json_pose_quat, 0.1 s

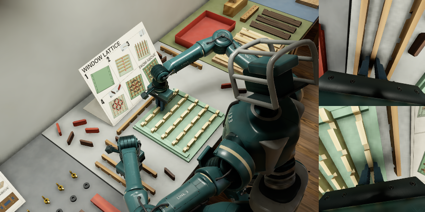R 481 -9 31, 0 -1 -100, 100 -2 0, 12. L 357 340 24, 0 -1 -100, -1 -100 1, 16. Base. Camera -140 805 1161, 41 -53 -74, -80 -60 -1
{"right": {"position": [0.481, -0.009, 0.031], "rotation": [0.005, 0.712, 0.702, -0.004], "gripper": 0.012}, "left": {"position": [0.357, 0.340, 0.024], "rotation": [0.003, 1.000, -0.007, -0.001], "gripper": 0.016}, "base": [0.000, 0.000, 0.000]}

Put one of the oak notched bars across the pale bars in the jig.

{"right": {"position": [0.481, -0.011, 0.027], "rotation": [0.001, 0.712, 0.702, 0.000], "gripper": 0.000}, "left": {"rotation": [0.001, 1.000, -0.009, -0.002], "gripper": 0.000}}
